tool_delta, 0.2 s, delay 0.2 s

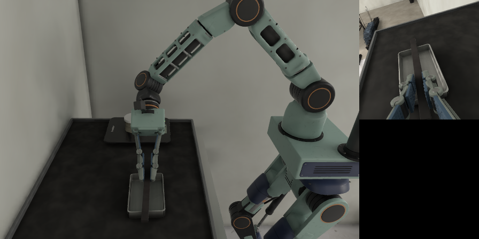R -65 510 610, 6 58 -81, -100 0 -7, 15. Camera 552, 2 49 87, 100 -4 0

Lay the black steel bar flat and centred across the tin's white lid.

R508500492498500502485
